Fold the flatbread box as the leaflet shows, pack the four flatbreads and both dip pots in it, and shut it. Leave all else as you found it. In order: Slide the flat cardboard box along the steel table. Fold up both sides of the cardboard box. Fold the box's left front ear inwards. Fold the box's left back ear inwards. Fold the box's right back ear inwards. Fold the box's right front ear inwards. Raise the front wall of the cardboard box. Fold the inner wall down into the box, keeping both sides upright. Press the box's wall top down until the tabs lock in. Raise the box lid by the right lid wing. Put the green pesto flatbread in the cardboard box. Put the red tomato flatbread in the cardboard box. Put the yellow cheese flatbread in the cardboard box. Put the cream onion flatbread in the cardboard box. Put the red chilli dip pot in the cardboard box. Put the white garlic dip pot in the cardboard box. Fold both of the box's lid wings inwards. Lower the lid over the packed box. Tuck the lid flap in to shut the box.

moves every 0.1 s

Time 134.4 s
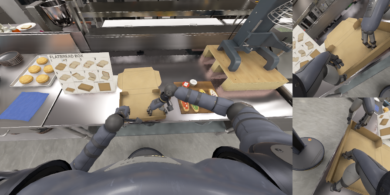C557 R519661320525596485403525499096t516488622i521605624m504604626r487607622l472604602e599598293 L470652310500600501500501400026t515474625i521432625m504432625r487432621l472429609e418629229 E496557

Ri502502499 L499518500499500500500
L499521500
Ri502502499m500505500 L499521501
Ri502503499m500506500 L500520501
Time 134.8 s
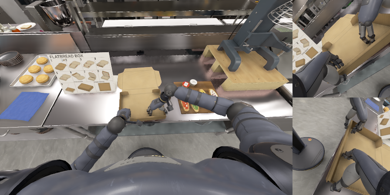C557 R520661320526595485403526499096t516488622i521605624m504605625r487607622l472604602e599598293 L470659310500600500500500400026t515474625i521432625m504432625r487432621l472429609e417628227 E496557

Ri502503498m500506499 L499516501
L499511500
Ri502503498 L499506500
Rm500506499
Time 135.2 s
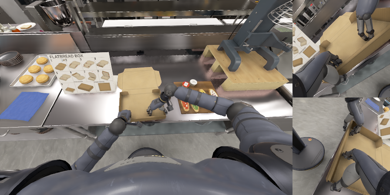C557 R520661320526595485403526498096t516489622i521606624m504605625r487607622l472604602e599598293 L470665310500600500500500400026t515474625i521432625m504432625r487432621l472429609e417628226 E496557

hold
Ri502504498
R500505498i502504498m500506500
Ri502504498m500507500 Lt500495500i500504500m500505500r500505500l500505500
Ri502504498
Ri502504498 Lt500495500i500505500m500505500r500505500l500506500
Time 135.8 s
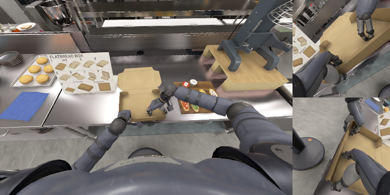C557 R520661320526595485403526498096t515490622i521607624m504606625r487607622l472604602e599598293 L470664310500600500500500400021t515471625i521434626m504436626r487436621l472434609e417628226 E496557

Ri502504498 Lt500495498i500502499m500501499r500505500l501505500
Ri502504498 Lt502479493i500510497m500505498
Rm500507499 Lt504465484i499518493m500509496
Ri501504498 Lt505460480i499521492m500511495r501506498
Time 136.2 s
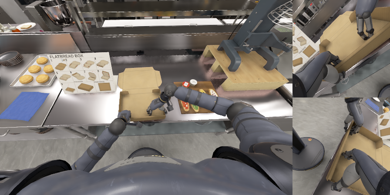C557 R520660320525596485403525498096t514491623i523607624m502607625r487607622l472604602e599598293 L470665310500600499500499400005t514460621i521440624m504440624r487440622l473438609e417628225 E496557

Ri499500500 Lt506467482i499519492
Ri498499500 Lt506472485i499520491m501511495l500502500
Rm502504500 L502497501i499521492m501512496l500503500
R503505499498499497500 Lt506471485
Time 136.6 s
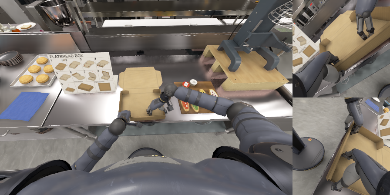C557 R520661320525596485403525498096t514491623i521603625m503609625r487607622l472604602e599598293 L470665310500600499500499400003t514459622i519441624m504441624r488442621l473440609e417628225 E496557

R504503501i500503499m503503500 Lt507470483i500521491l500502500
R507500502t500502500 L501498500t507468483i500522491m501512495l500503500
R509496504m502501500
R509489504500500501500t501497501m501499501
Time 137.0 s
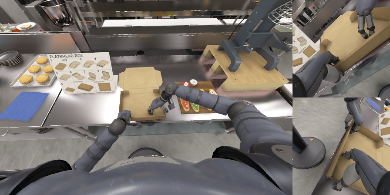C557 R522660321527595484404527497096t513493623i521605625m506611625r487607622l472604602e600597293 L470665310500600500500500400003t515459622i520441625m505442625r488442621l473443610e417628225 E496557

R506480502503502506500t502496501m499497501
R504476499505503510500t501496500m498496501
R504476498506505512500
R503481498506507511500m499498500 L501500500
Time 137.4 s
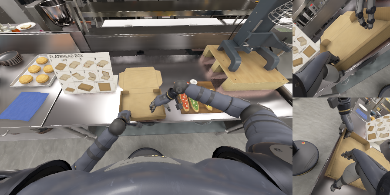C557 R523649321511599490401511505096t515488623i521605625m504607626r487607622l472604602e608593288 L470665310500600500500500400003t516460622i522441625m505442625r488442621l473443610e417628225 E496557

R502490498505509507500 L501500502500501500500
R501498497504513504500 L501500504
R501502495503519502500 L500500505500502500500
R501502493503525501500 L501500506500502500500
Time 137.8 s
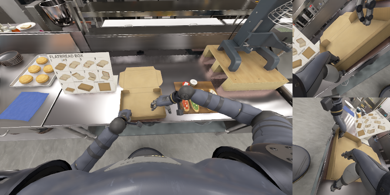C557 R524648320504600494403505524096t515488623i521605625m504607626r487607622l472604602e615592280 L470665311500600500498500400003t516460622i522441625m505442625r488443621l473443610e417628226 E496557

R501502491503529500500 L501500506500502500500
R500503490502531500500 L502500505500502500500
R499503490502531500500 L501500504500502500500
R497503490502532500500 L501500504t504469483i498522489m499512494
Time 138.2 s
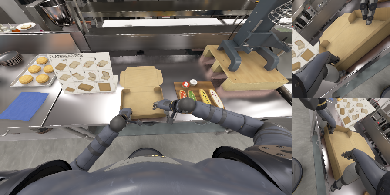C557 R523649316501600497424503565096t515488623i521605625m504607626r487607622l472604602e616598271 L471665313500600500495500400003t516459622i522441625m505442625r488443620l473444610e417628229 E496557

R495503490502532500500 L500500503500501500500
R495503491502531500500
R494503492502529500500
R494502493501524499500
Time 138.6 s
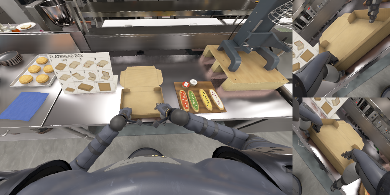C557 R521650312499600500466500594096t515488623i521605625m504607626r487607622l472604602e607610263 L471665314500600500494500400002t514459622i517441624m503442625r488443620l473444610e416628229 E496557

R495502495500517499500 L500500501
R497502497500510499500
hold
Li503523489
